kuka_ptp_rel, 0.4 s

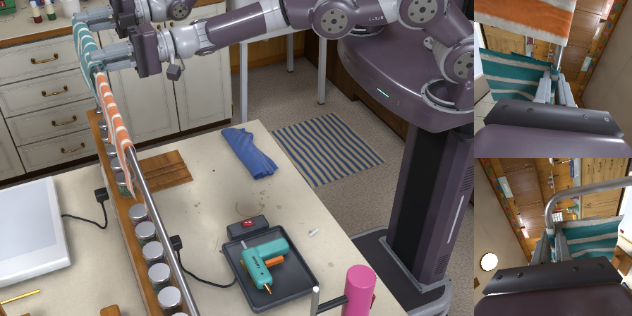R joints 6 50 -2 84 -11 -42 -82, 773 -239 1269, 100 2 1, 1 -1 -100, 15. L joints -26 44 43 23 -123 33 37, 770 -44 1269, 100 2 0, 0 -1 100, 15. Torso joints 813. Base. Camera 824 925 1780, -25 -72 -64, -93 36 -4

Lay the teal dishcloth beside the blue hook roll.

R: PTP_REL {A1 0.04, A2 -0.65, A3 0.30, A4 0.93, A5 0.06, A6 -0.57, A7 -0.11}
R: GRIP(12.9)
L: PTP_REL {A1 -0.10, A2 -1.11, A3 1.20, A4 0.33, A5 -0.40, A6 0.30, A7 0.52}
L: GRIP(12.4)
